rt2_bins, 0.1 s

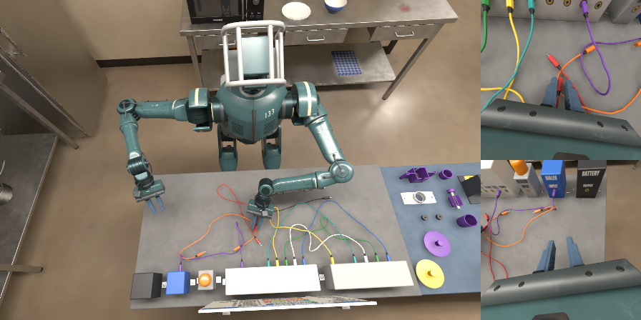R 412 -413 171, 61 19 -77, 29 -96 0, 22. L 476 -9 33, 61 -22 -76, -31 -95 2, 15. Base. Camera 702 -68 1159, -45 1 -89, 6 100 -2

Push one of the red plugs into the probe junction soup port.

0 128 128 128 128 128 128 203 128 128 125 128 128 128 220 128 128 128
